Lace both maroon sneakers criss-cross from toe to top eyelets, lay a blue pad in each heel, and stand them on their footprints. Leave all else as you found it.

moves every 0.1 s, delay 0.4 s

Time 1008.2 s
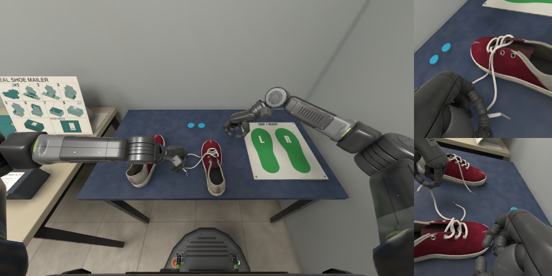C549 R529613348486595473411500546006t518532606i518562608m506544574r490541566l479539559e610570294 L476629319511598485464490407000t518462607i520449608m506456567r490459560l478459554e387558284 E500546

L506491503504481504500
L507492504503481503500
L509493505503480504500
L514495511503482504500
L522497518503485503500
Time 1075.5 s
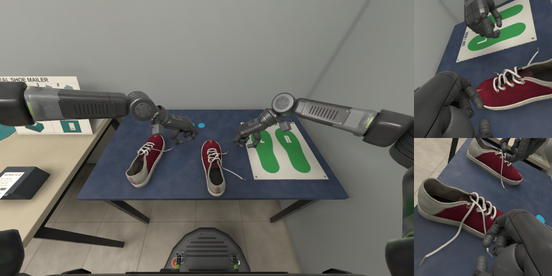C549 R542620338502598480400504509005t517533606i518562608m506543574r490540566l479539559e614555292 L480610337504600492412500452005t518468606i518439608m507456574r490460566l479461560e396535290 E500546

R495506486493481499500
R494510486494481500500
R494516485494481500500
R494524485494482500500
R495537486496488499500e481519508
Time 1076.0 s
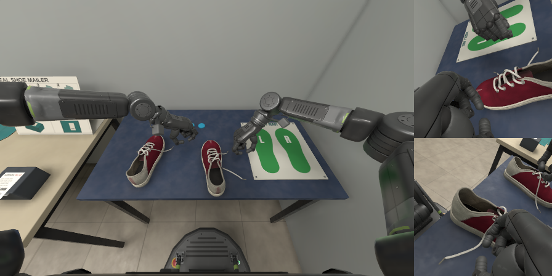C549 R540622331511595471403504475005t517533606i518562608m506543574r490540566l479539559e606558299 L480610337504600492412500452005t518468606i518439608m507456574r490460566l479461560e396535290 E500546

R497546488498494500500e486522504
R499544491
R499534494
R499518497
R499506498
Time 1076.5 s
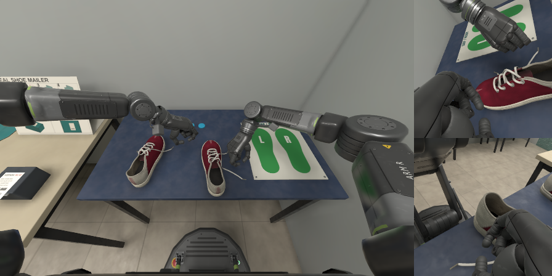C549 R537633324521592466415500447005t517533606i518562608m506543574r490540566l479539559e596565304 L480610337504600492412500452005t518468606i518439608m507456574r490460566l479461560e396535290 E500546

hold
hold
hold
R502508499500499499500
R502515499
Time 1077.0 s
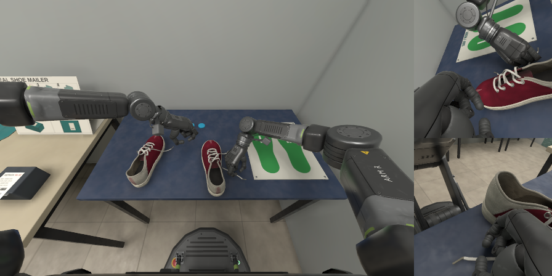C549 R537647322521592466416500446005t517533606i518562608m506543574r490540566l479539559e593573304 L480610337504600492412500452005t518468606i518439608m507456574r490460566l479461560e396535290 E500546

R502516499
R501510500
R500505499
hold
hold
Rt500505500i500495500
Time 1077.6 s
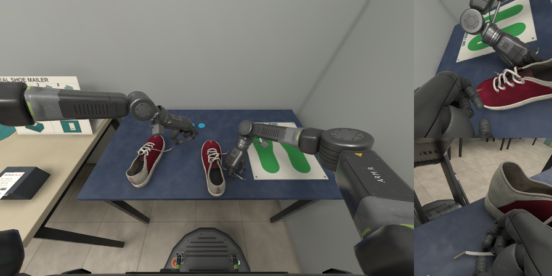C549 R538652322523591466416500445005t517533606i518562608m506543574r490540566l479539559e591575304 L480610337504600492412500452005t518468606i518439608m507456574r490460566l479461560e396535290 E500546

hold
Ri501495500
Ri501495500
Ri501495500
Rt500501500i500495500
Rt500502500i500495499
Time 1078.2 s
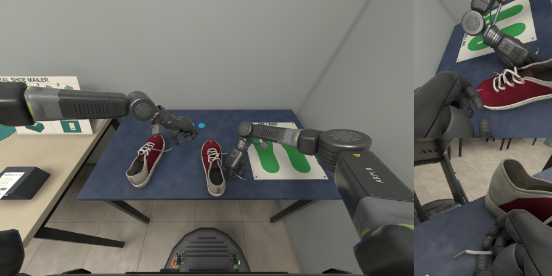C549 R537653322522591466416500445000t517536606i518558608m506543574r490540566l479539559e591576304 L480610337504600492412500452005t518468606i518439608m507456574r490460566l479461560e396535290 E500546

Rt500503500i501495499
Rt500504500
hold
Rt500502499i500497498
Rt500504497i500495496m500500497r500500497l500500498
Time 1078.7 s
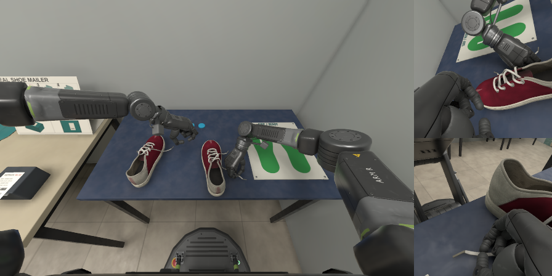C549 R537653322523591466416500445000t518538606i519552608m506543574r490540566l479539559e591576304 L480610337504600492412500452005t518468606i518439608m507456574r490460566l479461560e396535290 E500546

hold
Rm500500497r500500497l501500497
Rm500500497r500500497
Rm500500497l501501498
Rm500500497r500500497l500500498
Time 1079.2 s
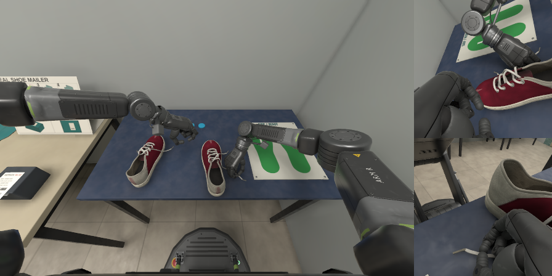C549 R537653322523591466416500445000t518539607i519551608m506544572r490540564l479539558e591576304 L480610337504600492412500452005t518468606i518439608m507456574r490460566l479461560e396535290 E500546

R501498499m500500497r500500497l500500498 L502499499
R500488500501502500500m500500497r500501497l500500498 L511497500
R500477500501505499500l500501498e511484499 L521494501
R500475500502510499500t500503499i501496498r500502499l500501499e516482497 L525493501
R500481499502516498500m500500501r500501501l500501501e520485493 L522494501
R500487500503519498500m500500502 L513496500500499500500
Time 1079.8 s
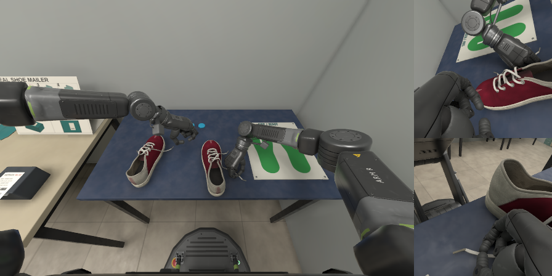C549 R538653322523591466416500445000t518538606i519551608m507544567r490540560l479540554e591576304 L481610337504600492412500452005t518468606i518439608m507456574r490460566l479461560e396535290 E500546

R499489501503520498500r500500502
R499490501504520498500l501499501
R499491500504520498500
R499492500503519498500m500500501
R499493500503519498500e515488490
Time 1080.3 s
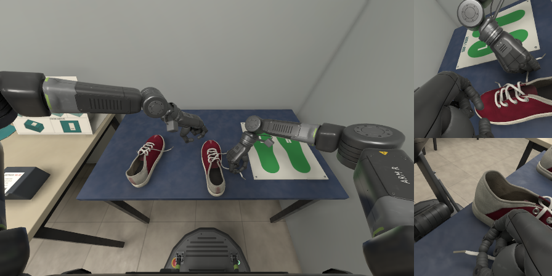C549 R537644322517592465406505466000t518538607i520551609m507544567r490542559l478541554e599569301 L490608338504600492413500451005t518468606i518439608m507456574r490460566l479461560e403532295 E500546

R499492500503519498500
R499491500504520498500
R499492500504520497500
R499492500504519497500
R499492500503519497500
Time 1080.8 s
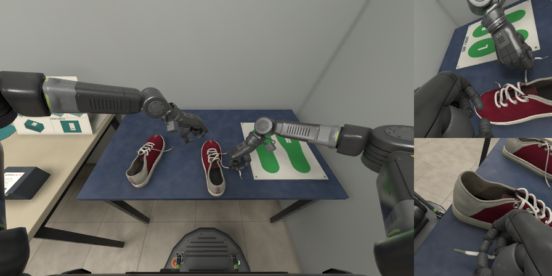C549 R536640323509594466400509500000t518538607i520551609m507544568r490542560l479540555e609565296 L490608338504600492413500451005t518468606i518439608m507456574r490460566l479461560e403532295 E500546

R499492500503520498500
R499492501504520498500e507482494
R499492500504520497500
R499492500503519497500
R499491500503520498500
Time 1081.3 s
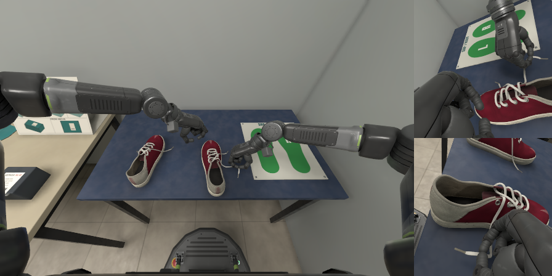C549 R535637324502595470407513533000t518538607i520551609m507544568r490542560l479540555e615559291 L490608338504600492413500451005t518468606i518439608m507456574r490460566l479461560e403532295 E500546

R499492500503520498500
R498492499503520497500
R498492499504519497500
R498492500504520498500e502500498
R498492501504520498500e500503500
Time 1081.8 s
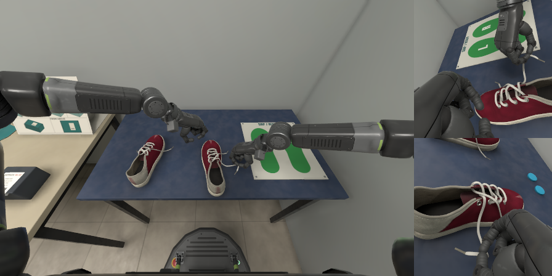C549 R535633324497597476424513563000t518538607i520551609m507544568r490542560l479540555e618550289 L490608338504600492413500451005t518468606i518439608m507456574r490460566l479461560e403532295 E500546

R498492501503520498500e497503503
R498492500503520497500
R498491500504520497500
R498491500504520498500
R498492500504520498500
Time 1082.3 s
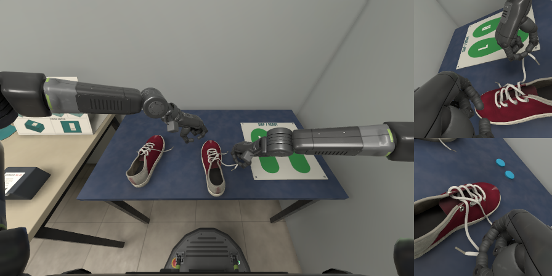C549 R534630325494598483450511586000t518538607i520551609m507544568r490542560l479540555e619549288 L490608338504600492413500451005t518468606i518439608m507456574r490460566l479461560e403532295 E500546

R498492500504520498500
R497492500503519497500
R497492500503519497500e482499516
R496493501503520497500e480498518
R493494503504520498500e474500520
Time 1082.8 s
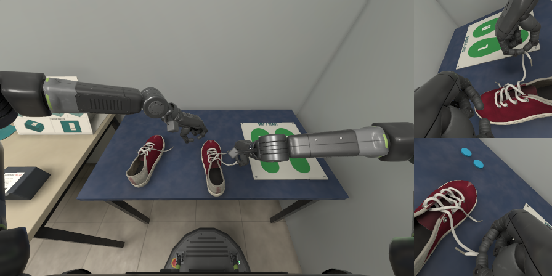C549 R533626326493599492482507598000t518538607i520551609m507544568r490542560l479540555e616551291 L490608338504600492413500451005t518468606i518439608m507456574r490460566l479461560e403532295 E500546

R490496507503518498500
R486501512502512498500
R483505515
R488505510
hold
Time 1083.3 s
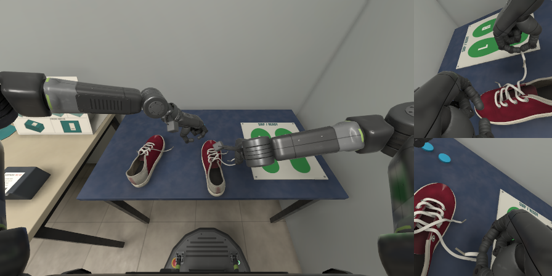C549 R531623327495600500516501599000t518538607i520551609m507544568r490542560l479540555e607551298 L490608338504600492413500451005t518468606i518439608m507456574r490460566l479461560e403532295 E500546

R500499500
R500499499
hold
hold
R500499499500501500500
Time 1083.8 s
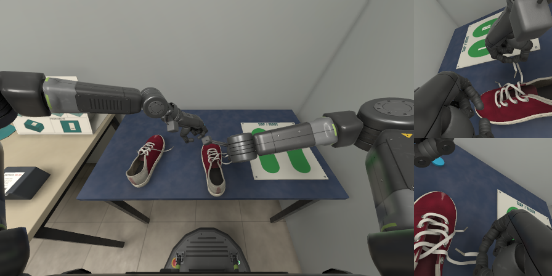C549 R526624332497600501523500597000t518538607i520551609m507544568r490542560l479540555e598553304 L490608338504600492413500451005t518468606i518439608m507456574r490460566l479461560e403532295 E500546

hold
R500499499500498500500
R500498499500494500500
R499498499500489499500
R499498499501486499500
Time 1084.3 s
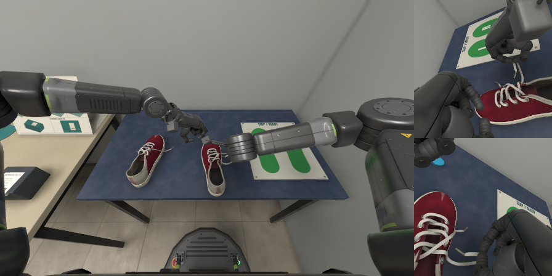C549 R526624332497600501524500597000t518538607i520551609m507544568r490542560l479540555e598553304 L490608338504600492413500451005t518468606i518439608m507456574r490460566l479461560e403532295 E500546

R499498499501483498500e510493494
R498498499500482498500
R498497499500482498500
R498498499500483499500
R498498499500485499500
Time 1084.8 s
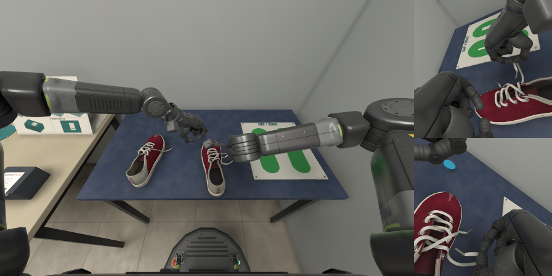C549 R526624332498600501509499600000t518538607i520551609m507544568r490542560l479540555e600553303 L490608338504600492413500451005t518468606i518439608m507456574r490460566l479461560e403532295 E500546

R499498500500489499500
R500498500500493499500
R500499499500497500500
hold
hold
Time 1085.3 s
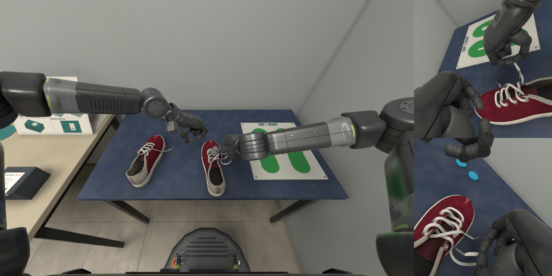C549 R525624332501600501480499598000t518538607i520551609m507544568r490542560l479540555e604550300 L490608338504600492413500451005t518468606i518439608m507456574r490460566l479461560e403532295 E500546

hold
hold
hold
hold
R499498500500496500500e501496499
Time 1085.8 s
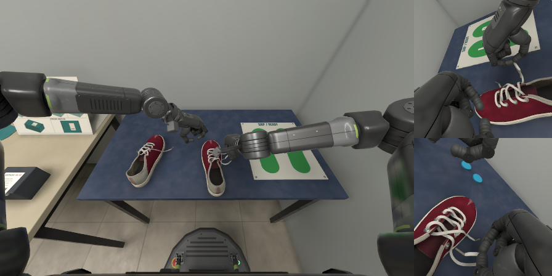C549 R525624332501600501476499597000t518538607i520551609m507544568r490542560l479540555e605550299 L490608338504600492413500451005t518468606i518439608m507456574r490460566l479461560e403532295 E500546

R498498501500491500500e502493498
R498498503500487500500
R497499503500484499500
R497498503500482499500
R497498503500481500500
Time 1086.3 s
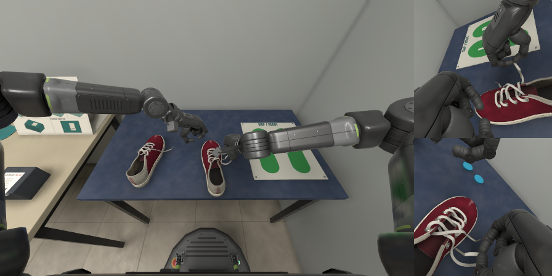C549 R525624332501600501472500596000t518538607i520551609m507544568r490542560l479540555e606550299 L490608338504600492413500451005t518468606i518439608m507456574r490460566l479461560e403532295 E500546

R497498503500482500500
R497498503501484500500
R497499502500488500500
R498499501500492500500
R499499500500496500500
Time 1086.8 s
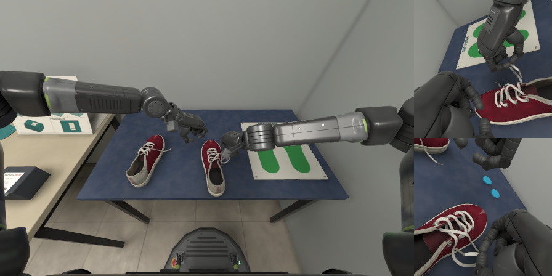C549 R523623334502600501446500584000t518538607i520551609m507544568r490542560l479540555e608546297 L490608338504600492413500451005t518468606i518439608m507456574r490460566l479461560e403532295 E500546

hold
hold
hold
hold
R498500499
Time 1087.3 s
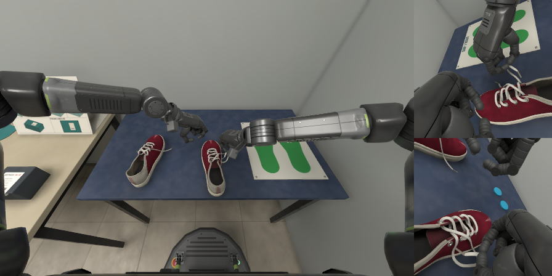C549 R522623335502600502433500574000t518538607i520551609m507544568r490542560l479540555e608544297 L490608338504600492413500451005t518468606i518439608m507456574r490460566l479461560e403532295 E500546

R496501499e496498503
R495502499
R495502499
R497502499
hold
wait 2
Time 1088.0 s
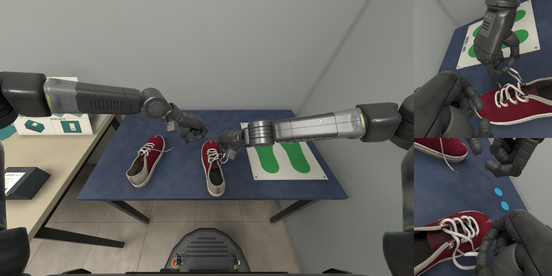C549 R521624335502600502433500575000t518538607i520551609m507544568r490542560l479540555e607544298 L490608338504600492413500451005t518468606i518439608m507456574r490460566l479461560e403532295 E500546

R499499498
R498499497
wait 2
R499500499
R497502498
R496502498
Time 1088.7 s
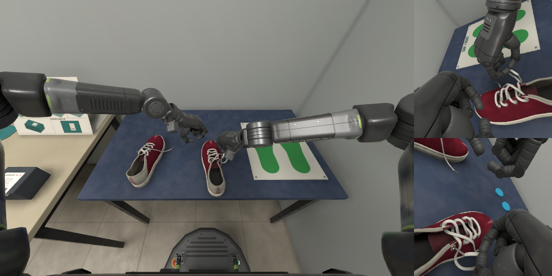C549 R520625335502600502433500575000t518538607i520551609m507544568r490542560l479540555e606545298 L490608338504600492413500451005t518468606i518439608m507456574r490460566l479461560e403532295 E500546

R497502498
R498500498
hold
hold
hold
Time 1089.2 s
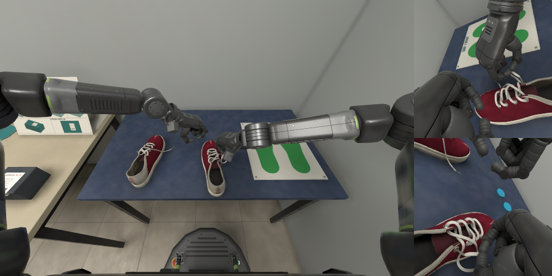C549 R519626334502600502433500575000t518538607i520551609m507544568r490542560l479540555e605546299 L490608338504600492413500451005t518468606i518439608m507456574r490460566l479461560e403532295 E500546

hold
R500500500499495501500
R499500500498490503500
R498501501497485504500
R497501501496483505500e499492500
R497501502496481506500e497494501
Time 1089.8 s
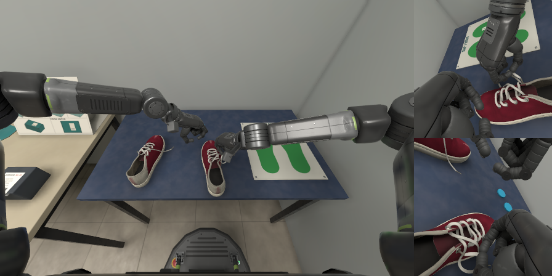C549 R518626334502600502433500575000t518538607i520551609m507544568r490542560l479540555e605546299 L490608338504600492413500451005t518468606i518439608m507456574r490460566l479461560e403532295 E500546

R496501502496482506500e500507501
R496501502496483506500e505520499
R496504500494485507500e506533499
R498502500492492509500e506530497
R500504498490501510500
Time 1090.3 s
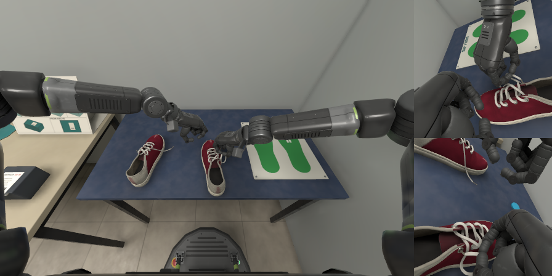C549 R517626334495600495417499556000t518538607i520551609m507544568r490542560l479540555e605543299 L490608338504600492413500451005t518468606i518439608m507456574r490460566l479461560e403532295 E500546

R502504497489508509500
R503503498488511509500
R503503499487513509500
R503504499487513509500
R503504498488514508500
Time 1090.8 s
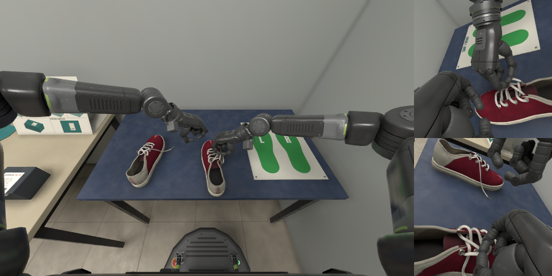C549 R515628335484597483410493542000t518538607i520551609m507544568r490542560l479540555e608555298 L490608338504600492413500451005t518468606i518439608m507456574r490460566l479461560e403532295 E500546

R503503498489514508500
R503503497489515508500
R503503496490515507500
R503503496491515506500
R502502496493514505500
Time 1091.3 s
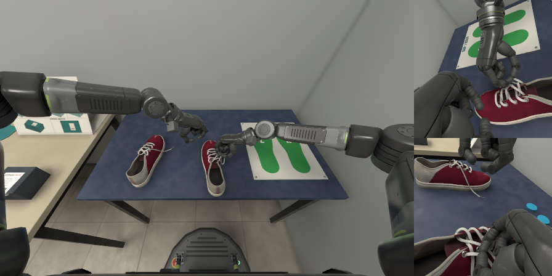C549 R516630334465588468422491562000t518538607i520551609m507544568r490542560l479540555e612563294 L490608338504600492413500451005t518468606i518439608m507456574r490460566l479461560e403532295 E500546

R500501495499508501500e501489501
R496500494506502498500e496480507
R495498495513499498500e496482506
R496498495517498500500
R497498495519498502500
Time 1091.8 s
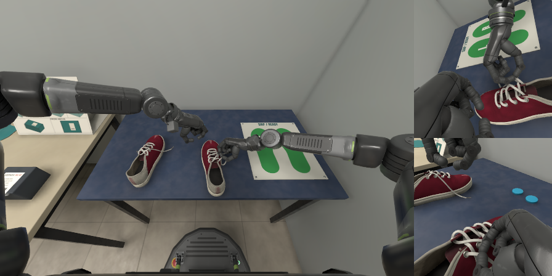C549 R517632333447577465441496581000t518538607i520551609m507544568r490542560l479540555e616565290 L490608338504600492413500451005t518468606i518439608m507456574r490460566l479461560e403532295 E500546

R497498495519498503500
R497498496515499503500
R498498496511499502500
R498498497506500501500
hold
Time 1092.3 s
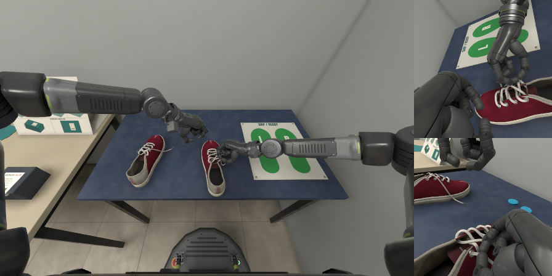C549 R516632331446583482442479578000t518538607i520551609m507544568r490542560l479540555e616559291 L490608338504600492413500451005t518468606i518439608m507456574r490460566l479461560e403532295 E500546

hold
hold
hold
hold
hold
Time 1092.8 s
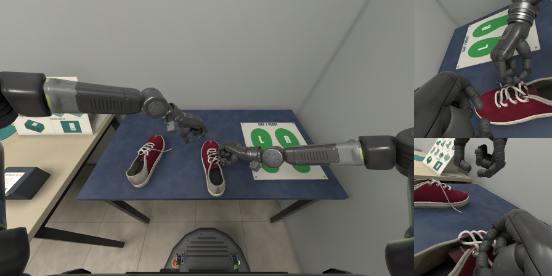C549 R515631331444583496442464573000t518538607i520551609m507544568r490542560l479540555e616559290 L490608338504600492413500451005t518468606i518439608m507456574r490460566l479461560e403532295 E500546

R499499499499499503500
R499500499497499504500
R501502500497500505500
R500500500497500506500
R502501500495500507500
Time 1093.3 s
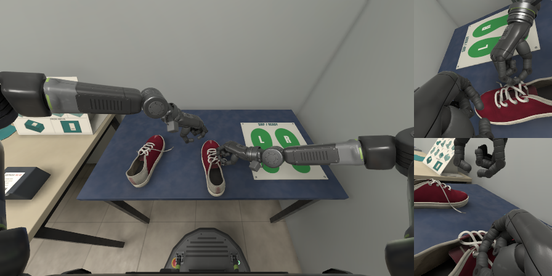C549 R515631331444583496442464573000t518538607i520551609m507544568r490542560l479540555e616559290 L490608338504600492413500451005t518468606i518439608m507456574r490460566l479461560e403532295 E500546

R502501500494499509500
R501500501494499511500
R501501501493499513500
R501500501493499512500
R500500500495499510500
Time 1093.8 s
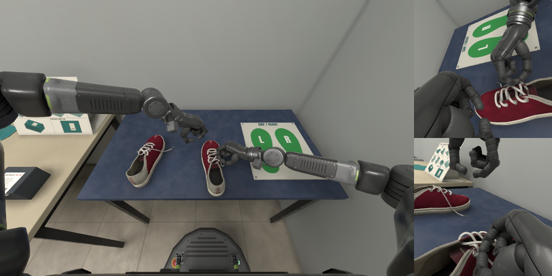C549 R515632331437577490444464575000t518538607i520551609m507544568r490542560l479540555e621581278 L490608338504600492413500451005t518468606i518439608m507456574r490460566l479461560e403532295 E500546

R500499500497500506500
R500500500498500503500
hold
R499499499
hold
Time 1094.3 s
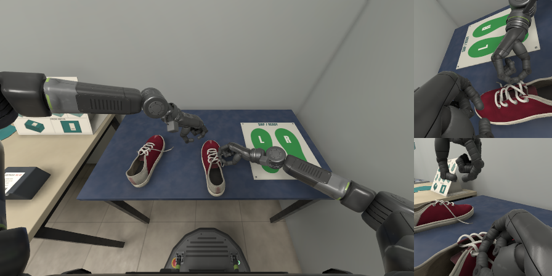C549 R515632331424562480450463578000t518538607i520551609m507544568r490542560l479540555e618598269 L490608338504600492413500451005t518468606i518439608m507456574r490460566l479461560e403532295 E500546

hold
L501501497500496500500t500499500i500501500
L503503496501492501500t500498499i500502499m500500499r500499498l500500498
L505505494501487501500t500499500i500501500m499500500r500499500l500500499e511484501
L507506492502483501500m499500501l500501500e511488502
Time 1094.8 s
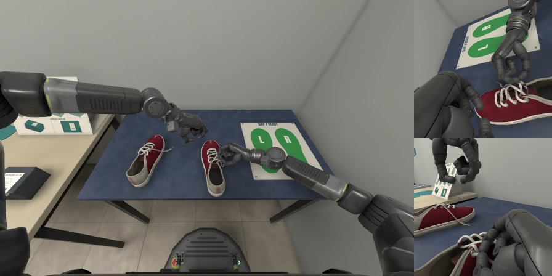C549 R515632331422559479451463579000t518538607i520551609m507544568r490542560l479540555e617599268 L490608338504600492413500451005t518468606i518439608m507456574r490460566l479461560e403532295 E500546

L508507490502480501500l500500501e509501505
L509507490502479501500m500500501r500500501e507508507
L509507492502479501500
L509507492502479501500
L509507492502479501500
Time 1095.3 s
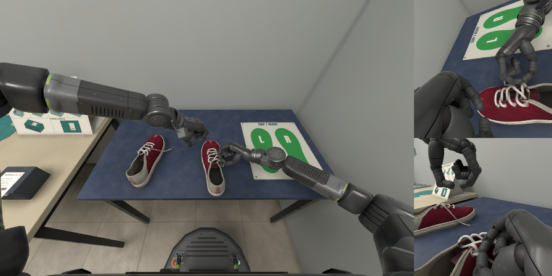C549 R515632331422560479451463579000t518538607i520551609m507544568r490542560l479540555e617599268 L492611336504600495424500435003t518466606i518440608m506456574r490460565l479461559e406527295 E500546

L509507491502479501500
L509507491502479501500
L509507490502479501500e527508513
L509507491502479501500e531506512
L509508491502479501500
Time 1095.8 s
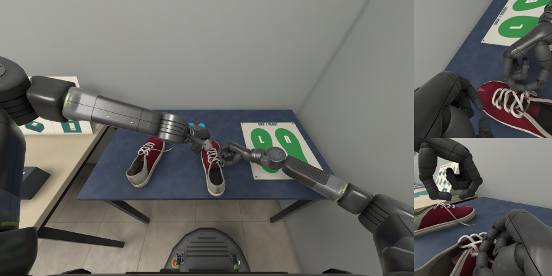C549 R515632331422560479451463579000t518538607i520551609m507544568r490542560l479540555e617599268 L497615332503600499452500413003t517466606i518440608m506457574r490460566l479461560e411533300 E500546

L509508491502479501500
L508510490501480502500
L509509491501480501500e536510508
L510511492502481501500
L510517494501486501500
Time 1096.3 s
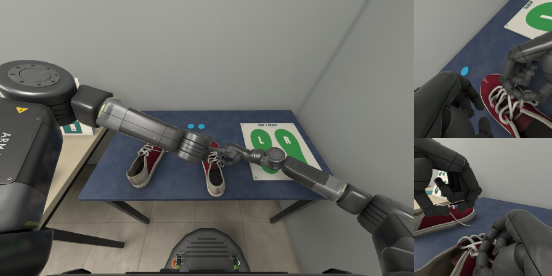C549 R515633332422560479451463579000t518538607i520551609m507544568r490542560l479540555e617599268 L502620329501600503486503401003t517466606i518440608m506457574r490460566l479461560e424538307 E500546

L511521497501492501500
L507522499
L503518501e507521501
L500512503e497518501
L499508504e496517500
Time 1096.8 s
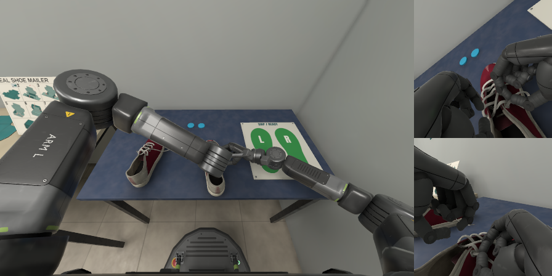C549 R515632331422559479451463579000t518538607i520551609m507544568r490542560l479540555e617599268 L507626325498600505516505401003t517466606i518440608m506457574r490460566l479461560e440544311 E500546

L498505504
L499505501
L499504499
hold
Li500499500
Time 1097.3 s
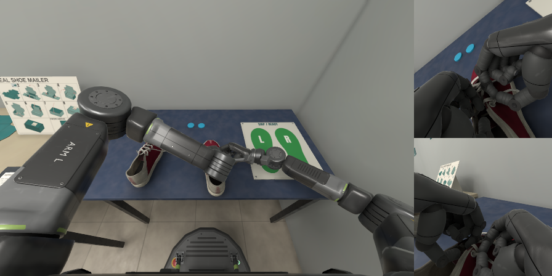C549 R515632331422560479451463579000t518538607i520551609m507544568r490542560l479540555e617599268 L508634327497600505517505402003t517466606i518440608m506457574r490460566l479461560e443554312 E500546

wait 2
R499499500499500503500
R499500500498499507500 Li500500501
R499501499497499510500
R500501499497499511500
R499501499497500509500
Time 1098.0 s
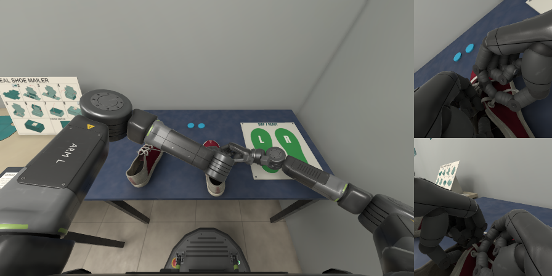C549 R515632331422559479451463579000t518538607i520551609m507544568r490542560l479540555e617599268 L508635327497600505517506402003t517466606i518439607m506456574r490460566l479461560e443555312 E500546

R499500499498500507500 Li499499501
R499499499
Lm500500501
hold
Li500499500
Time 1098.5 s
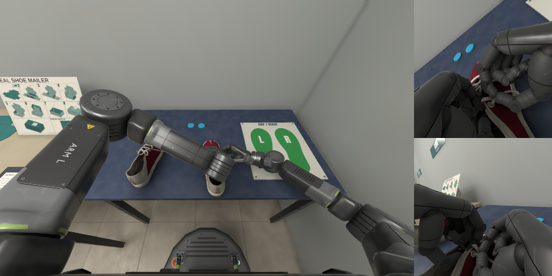C549 R515632331414545476456460580000t518538607i520551609m507544568r490542560l479540555e612607264 L508635327497600505517506402003t517466606i518440608m506456574r490460566l479461560e443555312 E500546

hold
hold
hold
R498499500
hold
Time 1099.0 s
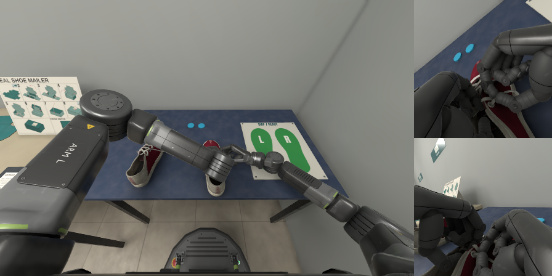C549 R515632331413543475457459580000t518538607i520551609m507544568r490542560l479540555e611608264 L508635327497600506517506402004t517466606i518439608m506456574r490460566l479461560e443555312 E500546

Li499500500
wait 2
R499499499504501501500
R499498499508502502500
R499498498512504502500e490518482
R500497498516505503500
